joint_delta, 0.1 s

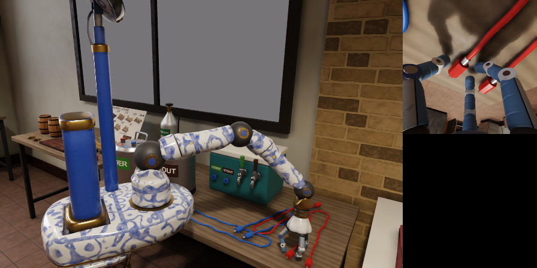R joints 9 74 -22 67 16 49 28, 557 -235 22, -15 -12 -98, 56 -83 2, 37, tips 0 -45 146, 15 9 147, -15 9 147. Torso joints 572. Base. Camera -177 -918 752, 41 87 -26, 90 -43 1

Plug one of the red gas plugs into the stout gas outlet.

R502506501496501496500501t500500500i500500500m500500500
